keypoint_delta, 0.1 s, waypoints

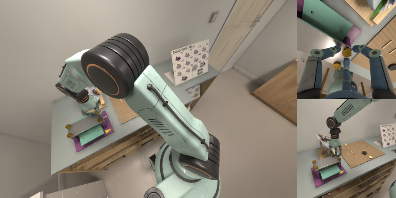R -332 566 290, 0 100 0, 82 0 57, 36, tips 0 -26 146, 23 13 146, -22 13 147. Base. Camera 691, 0 82 57, 100 0 0

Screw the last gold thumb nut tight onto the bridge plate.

R500500500508500486493500515t500499500i500500500m500500500 B500500500
